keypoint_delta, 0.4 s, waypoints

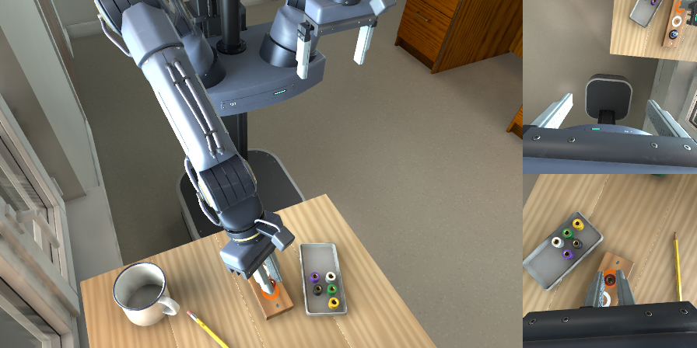R 28 644 324, 32 91 -25, -61 0 -79, 17. L 134 385 621, 0 100 0, -91 0 -41, 110. Camera 701, 1 74 67, 100 -2 0

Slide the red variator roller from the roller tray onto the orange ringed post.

R500516500490499486510499513 L500500500500500500500500500
